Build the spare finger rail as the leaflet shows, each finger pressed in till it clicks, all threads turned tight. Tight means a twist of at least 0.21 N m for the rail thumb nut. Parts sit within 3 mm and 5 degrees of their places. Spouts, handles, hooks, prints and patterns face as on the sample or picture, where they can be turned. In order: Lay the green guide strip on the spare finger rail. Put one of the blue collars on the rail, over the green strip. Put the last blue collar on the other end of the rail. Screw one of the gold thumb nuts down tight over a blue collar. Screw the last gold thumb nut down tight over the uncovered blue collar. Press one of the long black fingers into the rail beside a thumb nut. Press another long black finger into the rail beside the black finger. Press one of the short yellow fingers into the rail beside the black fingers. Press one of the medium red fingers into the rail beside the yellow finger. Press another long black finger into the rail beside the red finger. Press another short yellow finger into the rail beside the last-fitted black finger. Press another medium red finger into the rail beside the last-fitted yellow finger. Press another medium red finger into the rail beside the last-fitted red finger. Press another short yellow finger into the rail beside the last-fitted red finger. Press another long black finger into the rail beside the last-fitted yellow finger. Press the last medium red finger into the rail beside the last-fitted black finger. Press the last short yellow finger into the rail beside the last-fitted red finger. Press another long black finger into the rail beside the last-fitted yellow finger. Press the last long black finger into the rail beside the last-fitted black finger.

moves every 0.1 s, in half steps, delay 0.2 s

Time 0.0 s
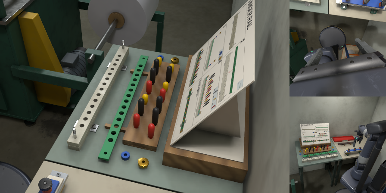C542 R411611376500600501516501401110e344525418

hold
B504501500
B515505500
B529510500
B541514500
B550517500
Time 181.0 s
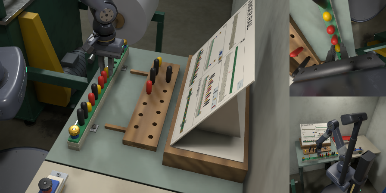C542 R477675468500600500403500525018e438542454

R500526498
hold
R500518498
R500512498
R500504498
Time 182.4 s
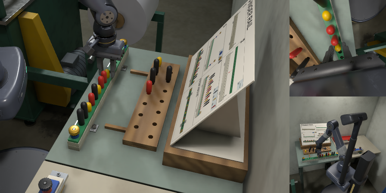C542 R477676468500600500403500525033e439543454

R500478498
R510460498
R528442497
R551446498
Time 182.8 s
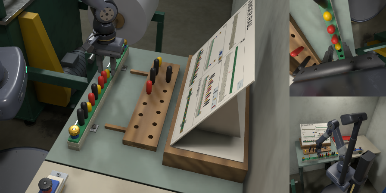C542 R477673468500600500403500525033e438541454

R576468499
R590488499
R597496500
R595498500
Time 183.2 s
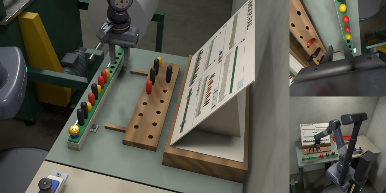C542 R491664468500600500403500525033e436540451

R592498499500500498500
R571502498
R543510498
R518512500
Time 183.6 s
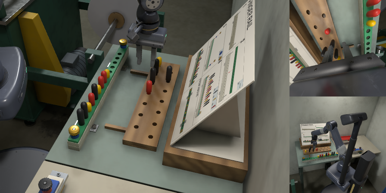C542 R511663467500600500403500525033e448549451

hold
R500500498
hold
hold
R498508500
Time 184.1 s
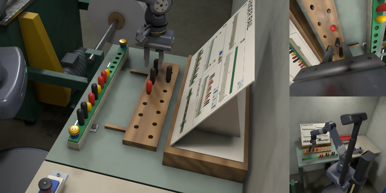C542 R515666467500600500403500525033e452553452

R498518500
R500530498
R500538498
R500534498
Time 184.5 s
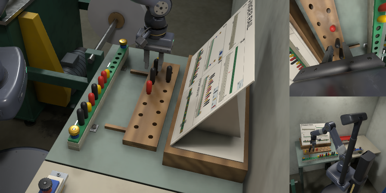C542 R515668467500600500403500525033e453554452

R498524499
R498510499
hold
hold
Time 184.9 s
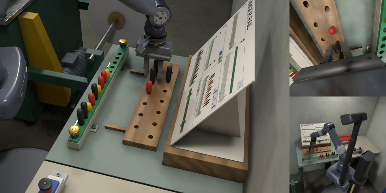C542 R515675467500600500403500525033e456557453

R498500500500500500476
hold
R500498498
hold
hold
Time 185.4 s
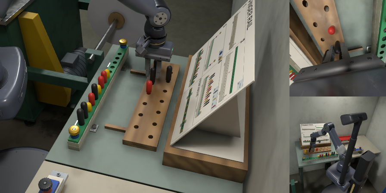C542 R515676467500600500403500525019e456558453

hold
R498490499
R498476499
R494454499
R486428501
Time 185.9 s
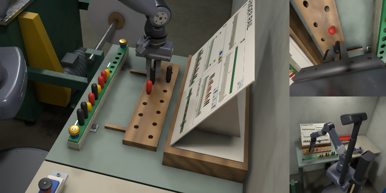C542 R515675467500600500403500525018e456557453

R463430507
R429458513
R407488516
R399504517
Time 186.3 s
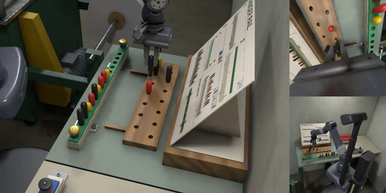C542 R512662468500600500403500525018e448549452

R401508517
R405508516
R421510512
R448512508
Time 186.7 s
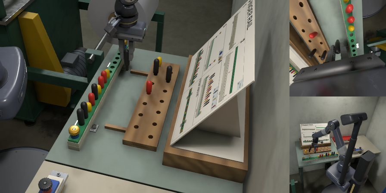C542 R493661472500600500403501525018e436541453

R474510504
hold
R498500499
hold
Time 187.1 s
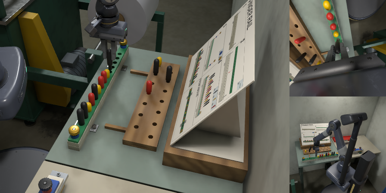C542 R479664475500600500403500525018e431538455

hold
R500508498
R500520498
R500526498
R500528498
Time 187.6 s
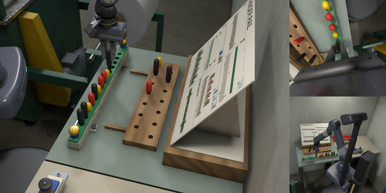C542 R478665475500600500403500525018e432538455

R500528500
R500532498
R500532498
R500536498
